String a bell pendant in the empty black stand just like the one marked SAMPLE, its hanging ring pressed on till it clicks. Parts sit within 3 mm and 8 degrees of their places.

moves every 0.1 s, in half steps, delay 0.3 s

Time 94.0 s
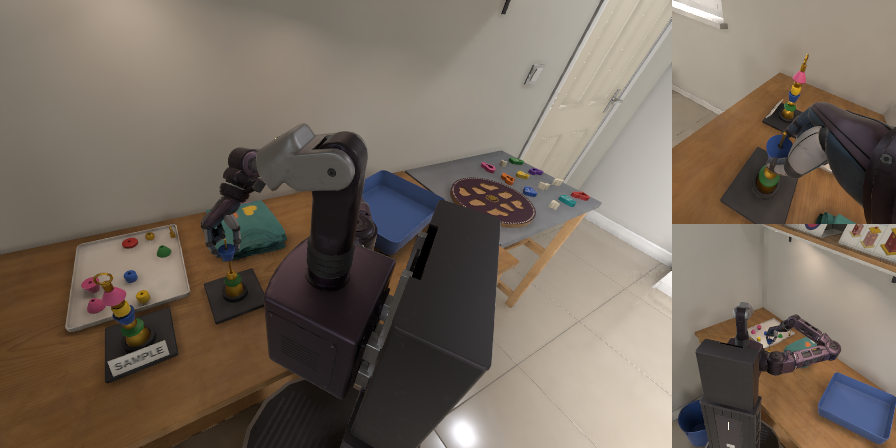C540 R448625368526589463417500444017t513518605i513558605m505538553r491536548l482534543e505602439

R499522498e506502501
R500510497
R500502497
hold
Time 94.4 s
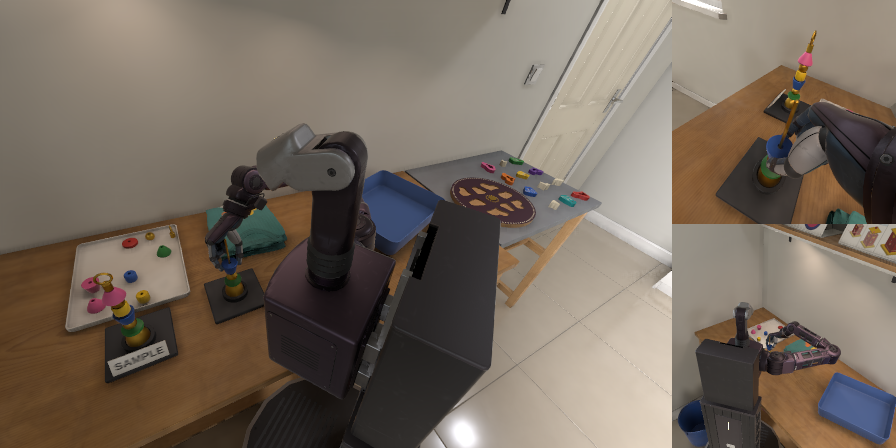C540 R448635368526589463417500444017t513518605i513558605m505538553r491536548l482534543e507607439

hold
hold
Rt500506499i501494499
Rt500502500i500498500
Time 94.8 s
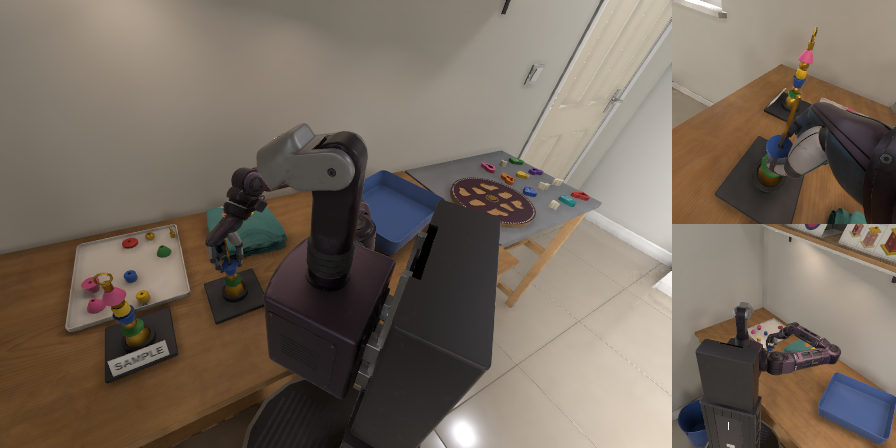C540 R448636368525589463417500444017t513518605i513558605m505538553r491536548l482534543e507607439

Rt500499500i500501500
Rt500497500i500503500
Rt500495500i500505500
Rt500494500i500508500m500499504r500499503l500499502
Rt500496500i500506500m500499506l500499504
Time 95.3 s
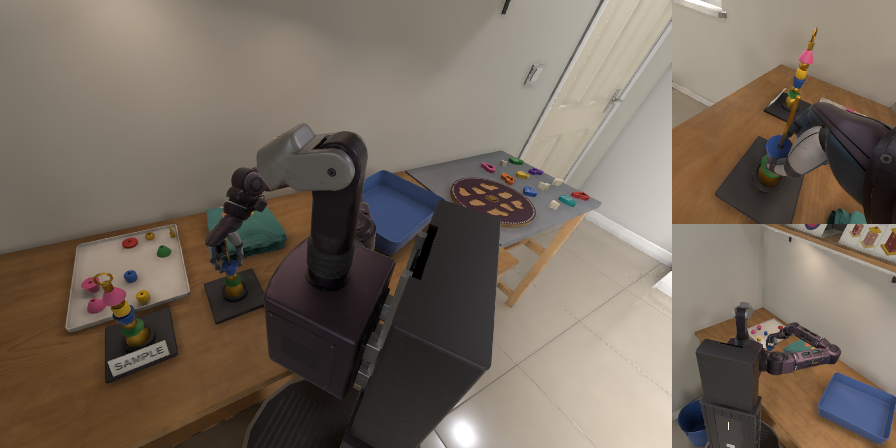C540 R448635368525589463417500444018t513517605i512559605m505538553r491536548l482534543e507607439

Ri500503500m500499506
Rm500500505r500500502
Rl500500501
Rm500500502r500500502l500500501
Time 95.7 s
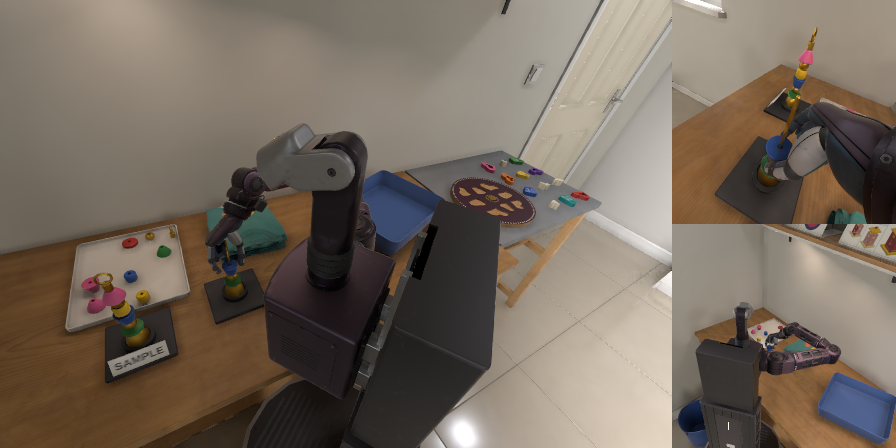C540 R448635368525589463417500444027t513512605i512566605m505537557r491535550l482534545e507607439

Rt500501500l500500501
R500498500m500500501r500500502l500500501
R493494507l501500501
R483490517500502500500r500500502l501500501
R466488524500504500500
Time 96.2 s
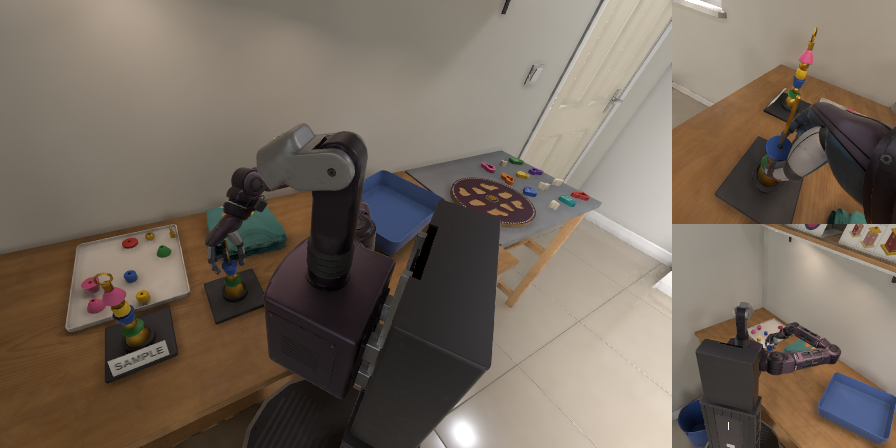C540 R448635368525589463417500444027t513512605i512566605m505537562r491535553l481533548e507607439

R446492524500508500500l500500501
R423502515500516500500r500499501
R404512506500524500500
R396522498500528500500
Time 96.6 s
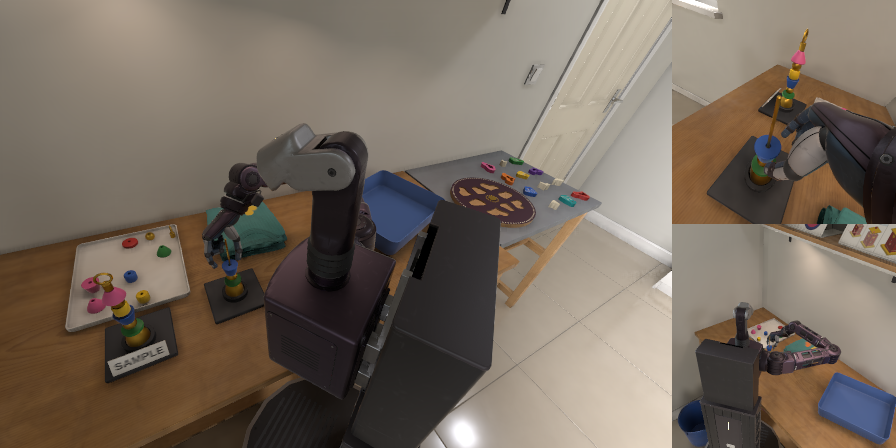C540 R445634371525589462416500445027t513512605i512566605m505537562r491534555l482533549e506606439

R393526490501530502500e431502478
R394528484501530502500e430500474
R398528484501530502500e432506470
R407530482501526502500e439506469
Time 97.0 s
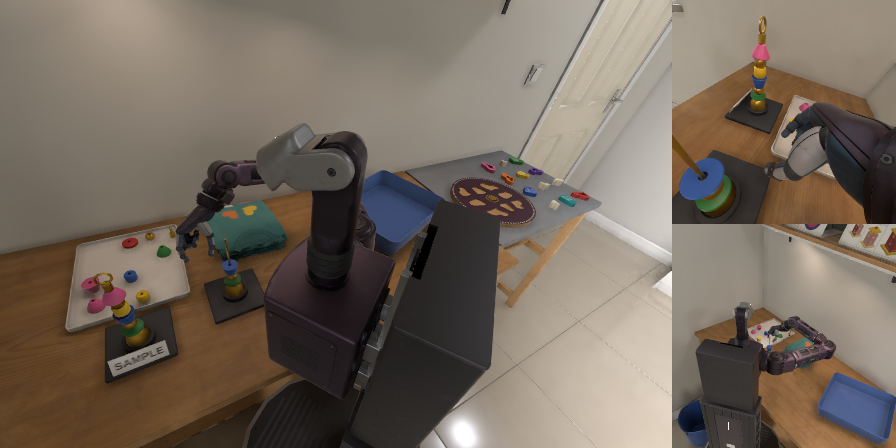C540 R426636374520589458409501458027t513512605i512566605m505537562r491534556l482533550e494608436

R420528483501522502500e446510469
R443526482501516502500e460512474
R465524481500510503500e472510481
R484516487500506503500
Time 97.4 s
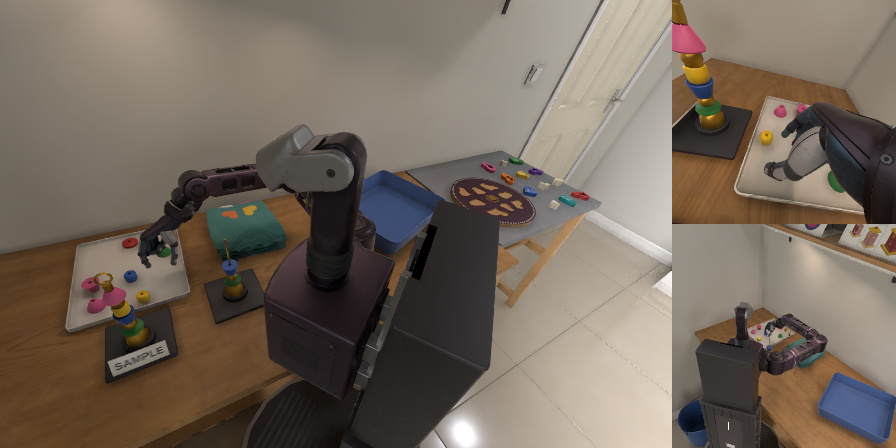C540 R404642371511589456403501477027t513512605i512566605m505537562r491534556l482533550e479609430

hold
hold
hold
R503508490t500501500i501499500
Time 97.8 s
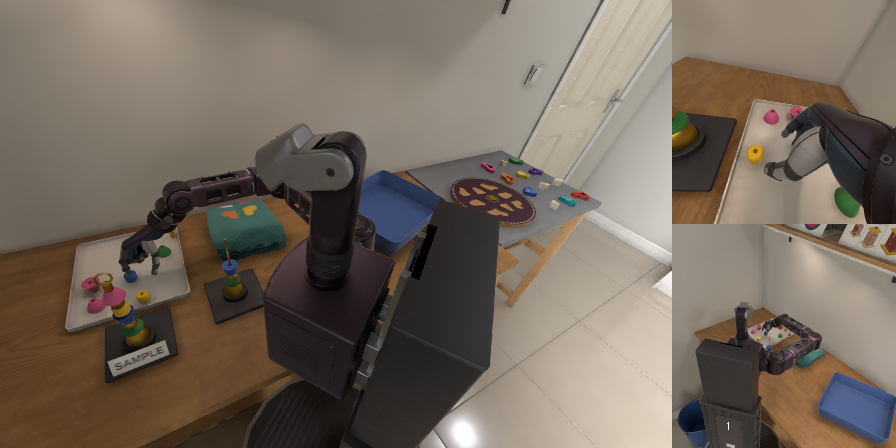C540 R395647368507589455401500485027t513512605i512566605m505537562r491534556l482533550e473610426

R503518480t500506499i501494499m500500499r500500499
R506528471t500501500i500499500m500500501r501500500
R507536468t500505500i500495500m500500499r500500499
R506536471503500500500t500499500i500501500m500500501r500500501
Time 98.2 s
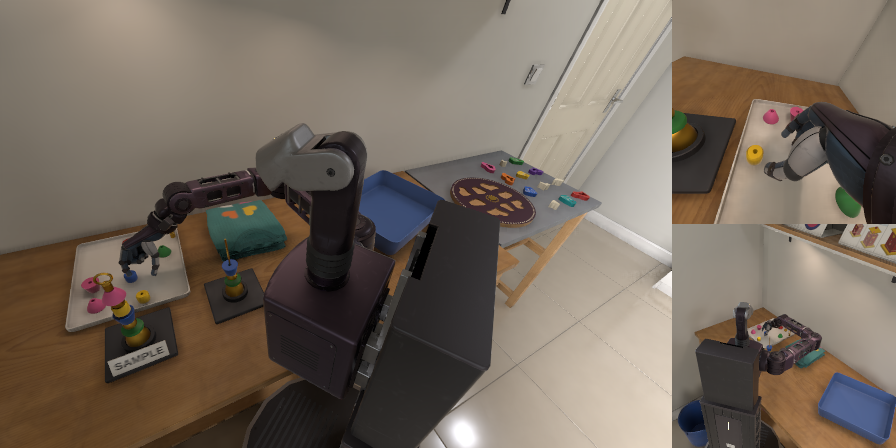C540 R395648368507589455401500485026t513512605i513566605m505537562r491534556l482533550e473611426

R505532477i500501500
R505524482500500500500
R502516489
R501508494
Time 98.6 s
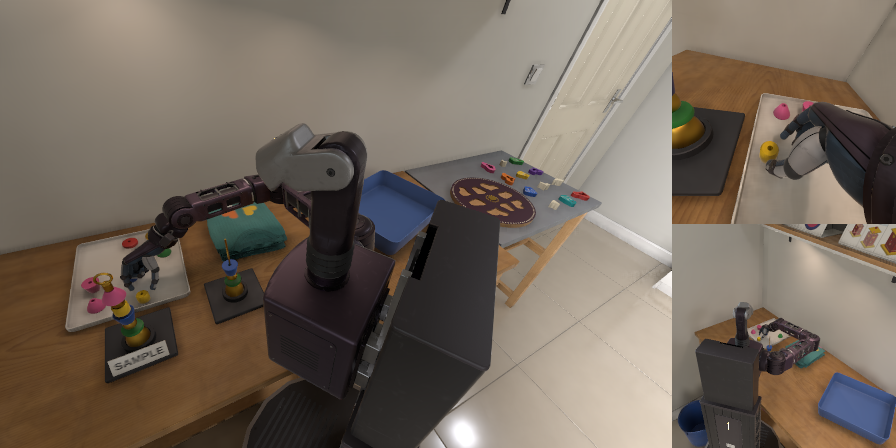C540 R396655362506589455401500485020t513516604i513562605m505537562r492534555l482533550e471614424

Rr500500499
hold
hold
Rt500505500i500496500
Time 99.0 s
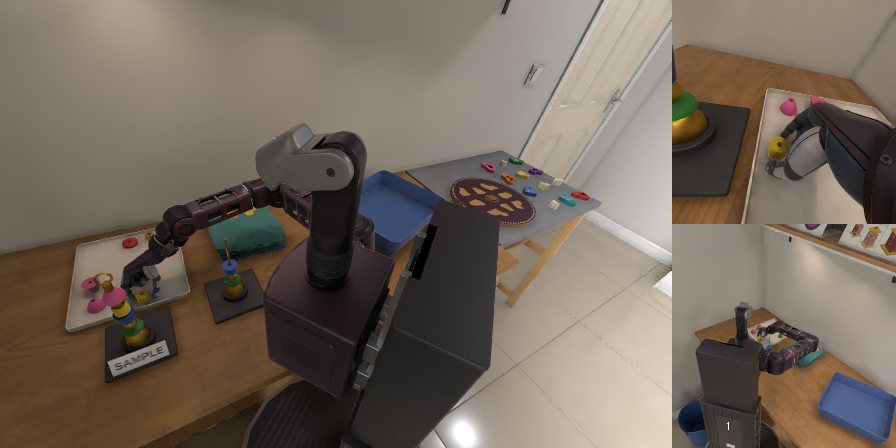C540 R396658360506589455401500485023t513515604i513564605m505537563r492534556l482533550e471616423

hold
Ri500496500
Rt500504500i500496500
Ri500496500
Rt500503500i500496500
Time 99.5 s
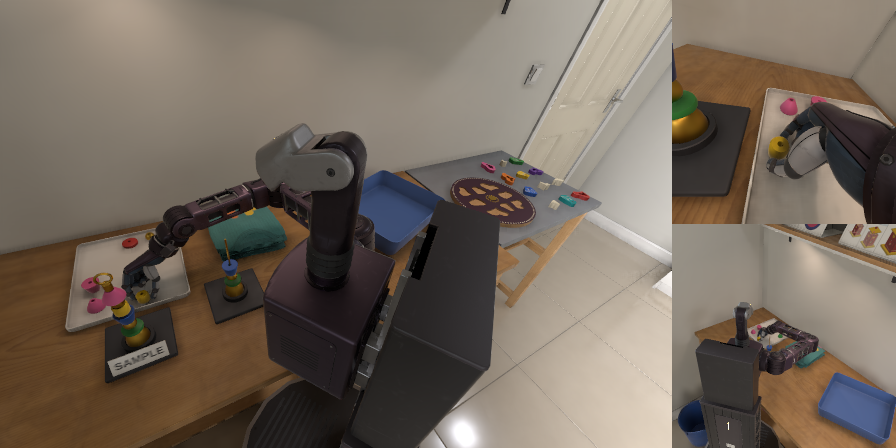C540 R396659360507589455401500485018t513518604i513561605m505537563r492533555l482533550e471616423

Rt500504500i500496500
Rt500503499i500497499m500500499
Rt500507498i500493498m500500497r500501498l501500498
Rt500507498i501493498r500500497
